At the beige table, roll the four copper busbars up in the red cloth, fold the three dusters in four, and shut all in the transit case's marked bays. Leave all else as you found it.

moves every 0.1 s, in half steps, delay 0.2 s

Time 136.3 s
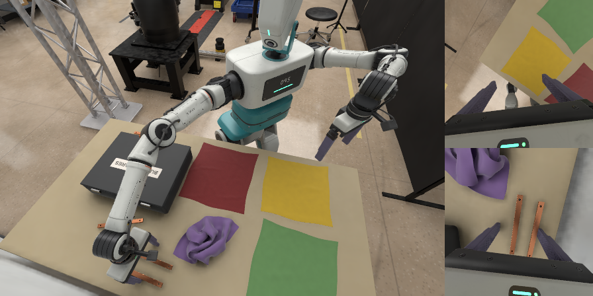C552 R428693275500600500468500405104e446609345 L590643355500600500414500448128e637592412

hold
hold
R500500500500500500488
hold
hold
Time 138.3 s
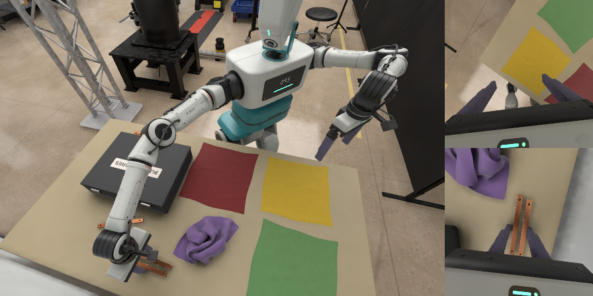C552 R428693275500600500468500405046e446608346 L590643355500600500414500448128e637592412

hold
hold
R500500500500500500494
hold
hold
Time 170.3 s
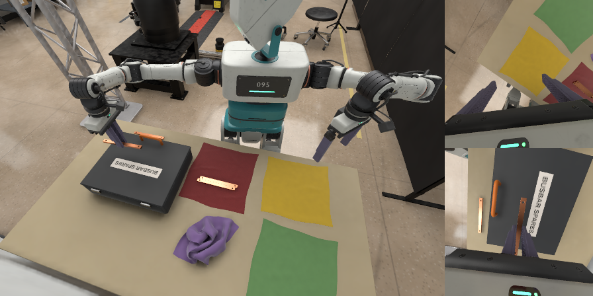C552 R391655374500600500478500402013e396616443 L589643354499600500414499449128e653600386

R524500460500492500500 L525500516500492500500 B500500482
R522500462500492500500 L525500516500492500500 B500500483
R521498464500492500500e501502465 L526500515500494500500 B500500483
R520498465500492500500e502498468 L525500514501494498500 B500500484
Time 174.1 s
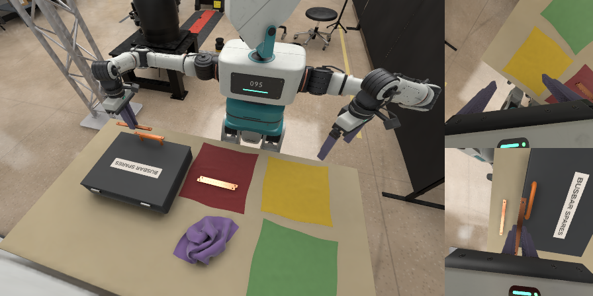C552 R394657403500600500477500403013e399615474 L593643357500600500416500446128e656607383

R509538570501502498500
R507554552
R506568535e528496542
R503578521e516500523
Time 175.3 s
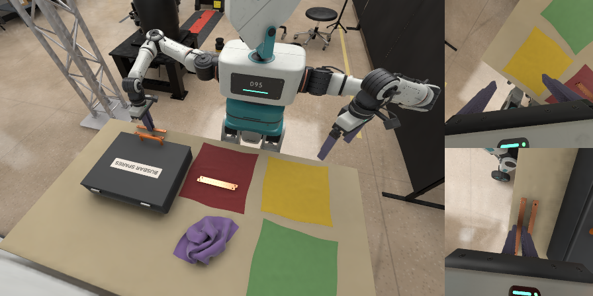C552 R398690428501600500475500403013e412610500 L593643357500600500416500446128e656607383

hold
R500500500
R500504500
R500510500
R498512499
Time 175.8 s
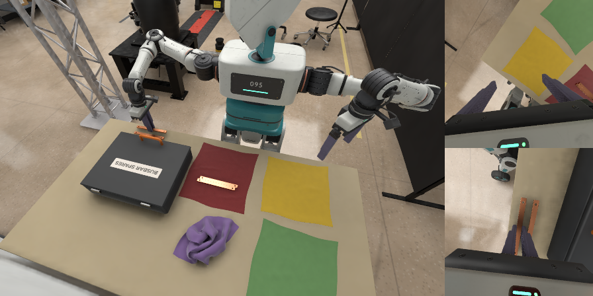C552 R398691428501600500475500403013e412610500 L593643357500600500416500446128e656607383

R498508499
R501504498
hold
R500500500
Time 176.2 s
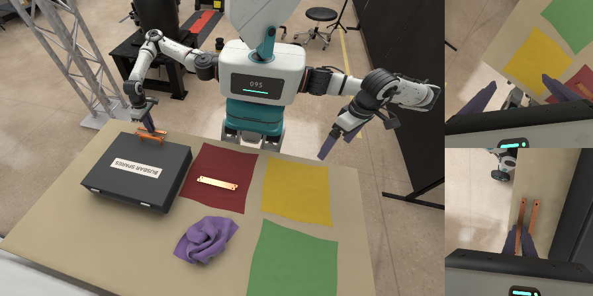C552 R397693428501600500475500403013e412610500 L593643357500600500416500446128e656607383

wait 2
R500500500500500500510
R500500500500500500506
hold
R500500500500500500500
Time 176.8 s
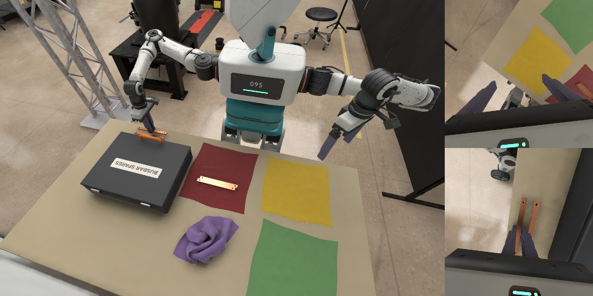C552 R397693428500600500475500403013e412610500 L593643357500600500416500446128e656607383

hold
hold
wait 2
R500496500
R500490500500500500506
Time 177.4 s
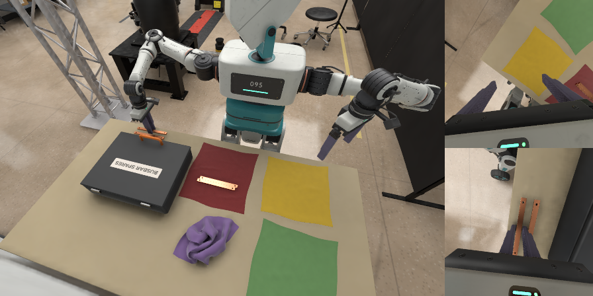C552 R397693428500600500475500403019e412610500 L593643357500600500416500446128e656607383

R501484498
R501482496500500500537
R496486488
R494492480500500500534
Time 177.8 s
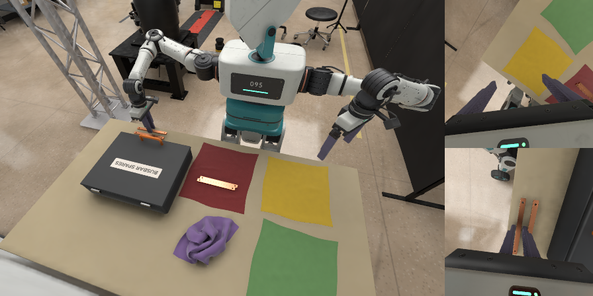C552 R398691427500600500475500403021e412610500 L593643357500600500416500446128e656607383

R495498482
R498502489
hold
hold
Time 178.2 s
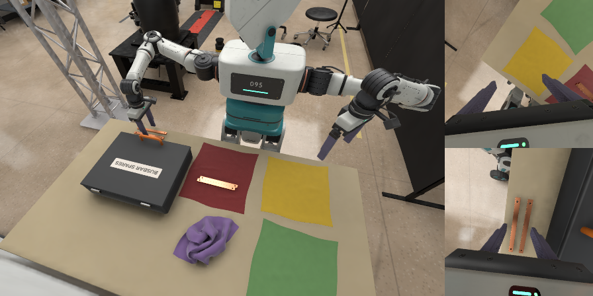C552 R397689424500600500475500403066e410611497 L593643357500600500416500446128e656607383

hold
R500504500
R500508500
R500512500
R500516500
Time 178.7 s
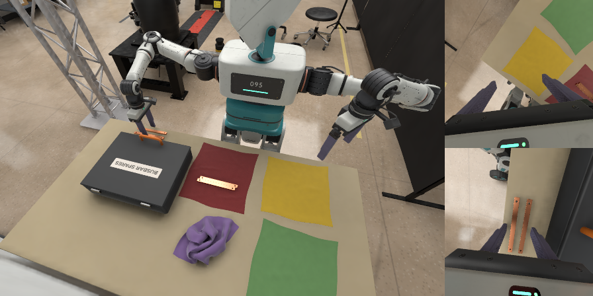C552 R397690424500600500475500403066e409611497 L593643357500600500416500446128e656607383

R500514500
R500508500
R500504500
hold
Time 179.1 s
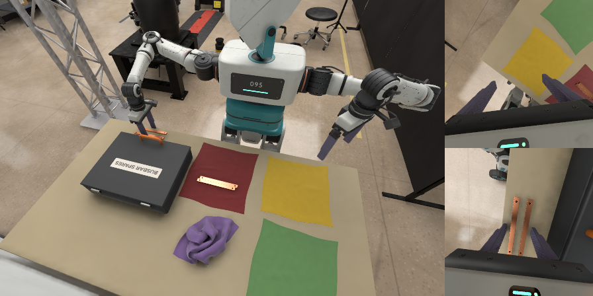C552 R396693424500600500475500403066e409611496 L593643357500600500416500446128e656607383

hold
hold
R500500500500500500494
hold
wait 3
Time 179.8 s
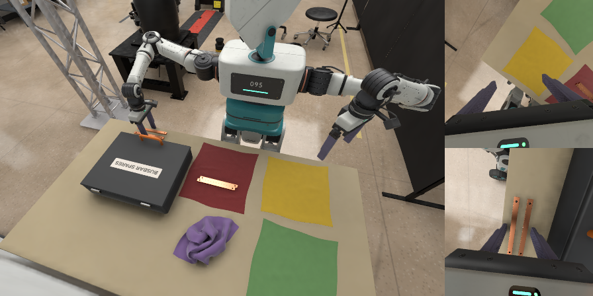C552 R396693424500600500475500403066e409610496 L593643357500600500416500446128e656607383

hold
R500500500500500500493
hold
hold
hold
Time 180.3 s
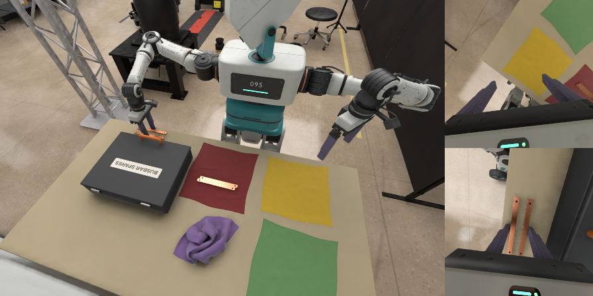C552 R396693424500600500475500403053e409610496 L593643357500600500416500446128e656607383

R500500500500500500493
hold
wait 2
R500500500500500500493
hold
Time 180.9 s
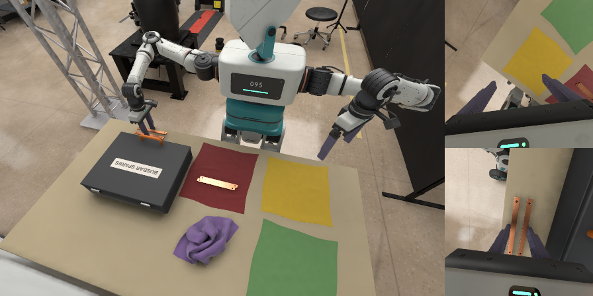C552 R396693424500600500475500403046e409610496 L593643357500600500416500446128e656607383

hold
hold
R500500500500500500494
hold
hold
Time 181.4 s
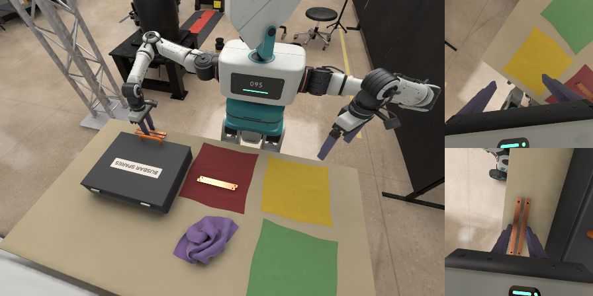C552 R396693424500600500475500403039e409610496 L593643357500600500416500446128e656607383

hold
R500500500500500500493
hold
hold
hold
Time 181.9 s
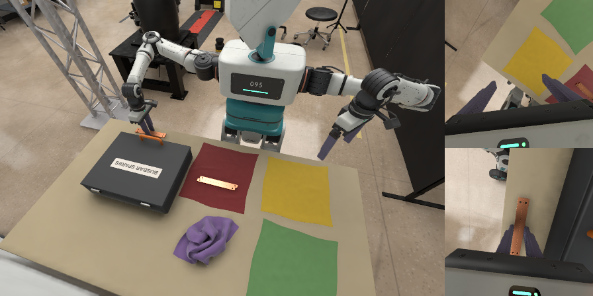C552 R396693424500600500475500403028e409610496 L593643357500600500416500446128e656607383

R500500500500500500488
hold
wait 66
R500492500
R500480500
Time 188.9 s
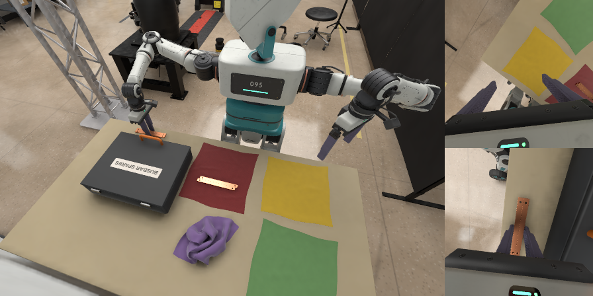C552 R396693424500600500475500403027e409610496 L593643357500600500416500446128e656607383

R501466498
R504456493e501508506
R519454486
R534458474
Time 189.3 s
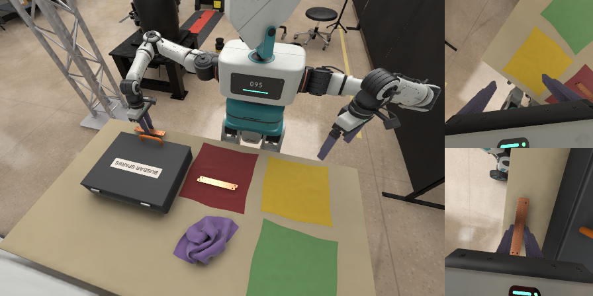C552 R397688423500600500475500403027e409610497 L593643357500600500416500446128e656607383

R555464464
R573470454
R582474451
R585476450
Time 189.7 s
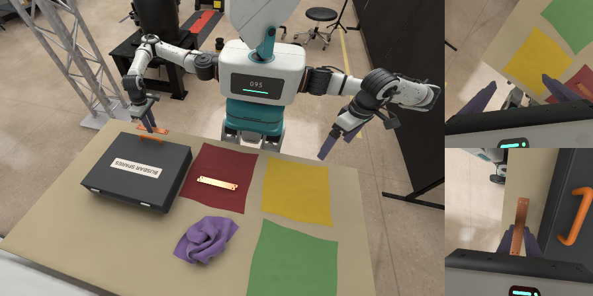C552 R406680417500600500474500403027e407612493 L593643357500600500416500446128e656607383

R583476454
R580474459
R577474462498502499500
R576474464
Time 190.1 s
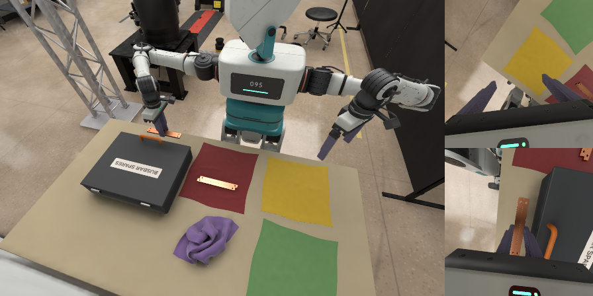C552 R422675407499600500475500403027e400615478 L593643357500600500416500446128e656607383

R578476465e488508401
R578478465e495502394
R576482464e504500395
R574486460e511502395
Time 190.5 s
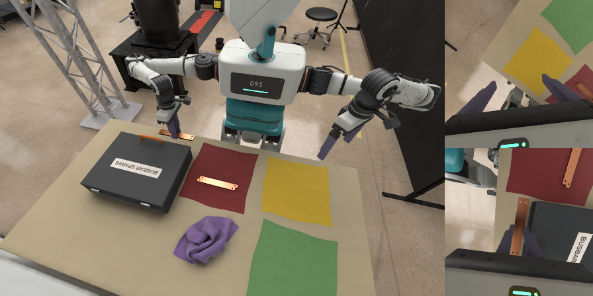C552 R439670399499600500474500404027e396618458 L593642357500600500416500446128e656606383

R572492456e520502396
R571498453e528502399
R568502447e535498403
R567504441e541492408
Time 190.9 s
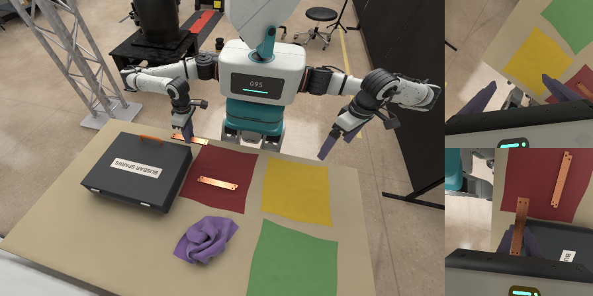C552 R458667389499600500474500404027e399619434 L593643357500600500416500446128e656607383

R565504437e544482419 Le502500501
R562506435e545486427
R553508434e547496435
R548512434
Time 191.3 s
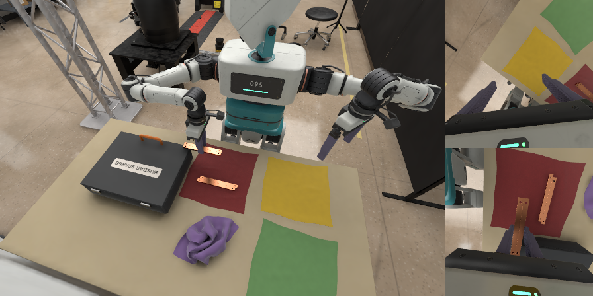C552 R472668375499600500474500404027e407617413 L593643357500600500416500446128e656606383

R542520429
R535532428
R526546435
R519554445498500499500
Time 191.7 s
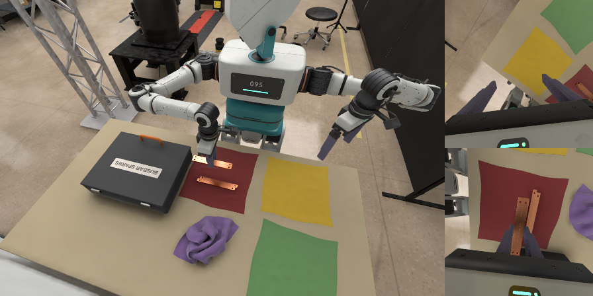C552 R483672360500600500474500404027e418617399 L593643357500600500416500446128e656607383

R509554465
R500546481
R498534492
R499520497
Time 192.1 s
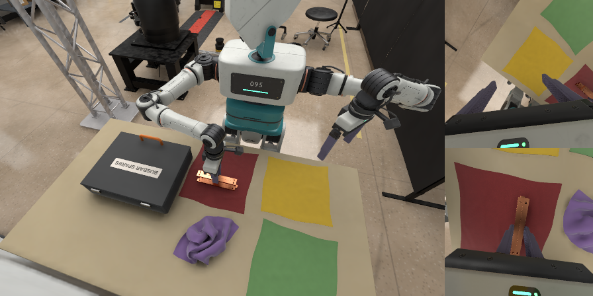C552 R486684350500600500473500404027e425622393 L593643357500600500416500446128e656607383

R498508499
hold
R499498502
hold
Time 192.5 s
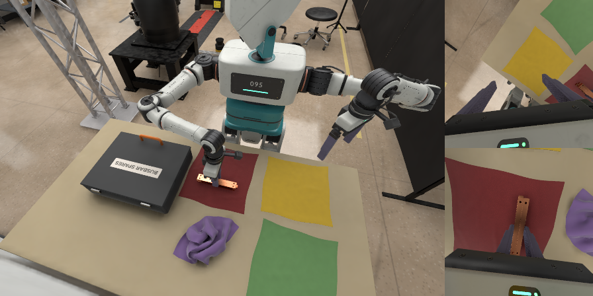C552 R486688349500600500474500404027e425625393 L593643357500600500416500446128e656607383

R500498500
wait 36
R500500500
R500504500
R500506500
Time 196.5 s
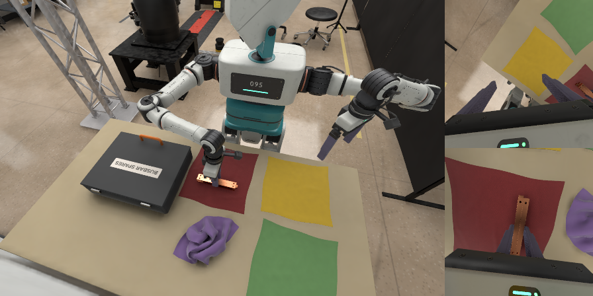C552 R486689349500600500474500404027e425625394 L593643357500600500416500446128e656607383

R500508500
R500506500
R502504501
hold
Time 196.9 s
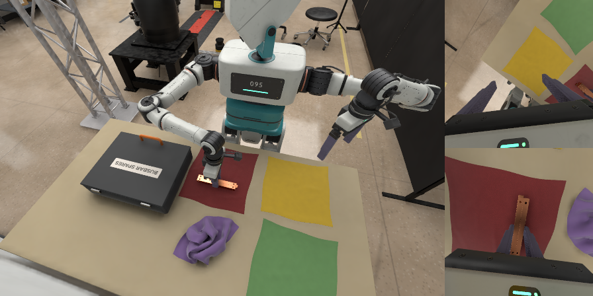C552 R486690349500600500474500404027e425626394 L593643357500600500416500446128e656607383

R500500500
R500500500
hold
R500500500
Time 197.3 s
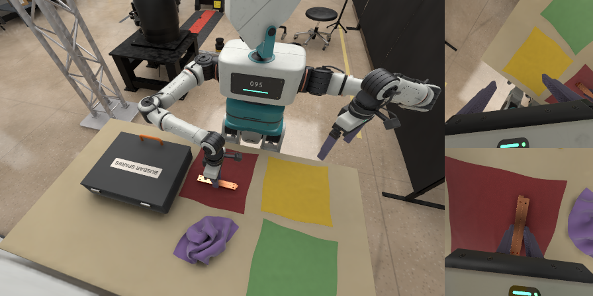C552 R486691349500600500474500404027e425626394 L593643357500600500416500446128e656607383

R500502500
hold
R500504500
R499506502
hold
R500500500
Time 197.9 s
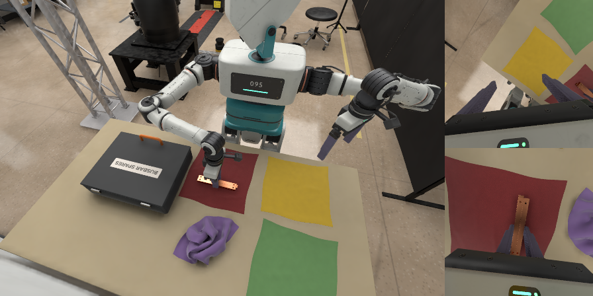C552 R486691349500600500474500404027e425626394 L593643357500600500416500446128e656607383

hold
hold
hold
hold
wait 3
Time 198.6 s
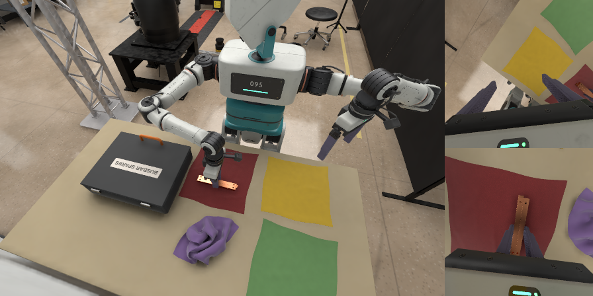C552 R486691349500600500474500404027e425626394 L593643357500600500416500446128e656607383

R500500500500500500510
R500500500500500500506
hold
hold
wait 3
